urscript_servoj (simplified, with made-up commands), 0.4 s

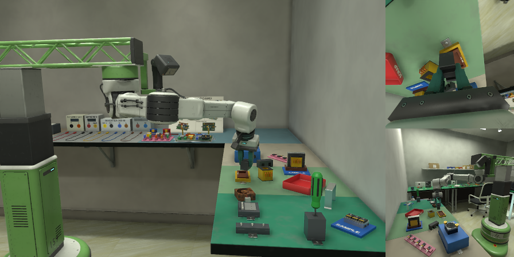R joints 60 92 -95 116 99 -64 -16, 827 -3 932, 6 37 -93, -94 32 7, 29. Torso joints 372. Base. Camera 713 -1229 1275, -8 98 -16, 100 8 -2
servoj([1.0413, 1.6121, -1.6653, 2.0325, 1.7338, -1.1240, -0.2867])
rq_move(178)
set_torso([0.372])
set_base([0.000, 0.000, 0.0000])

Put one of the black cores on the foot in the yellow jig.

servoj([1.0163, 1.5175, -1.6765, 2.0472, 1.6972, -1.0908, -0.5041])
rq_move(204)
set_torso([0.380])
set_base([0.000, 0.000, -0.0001])
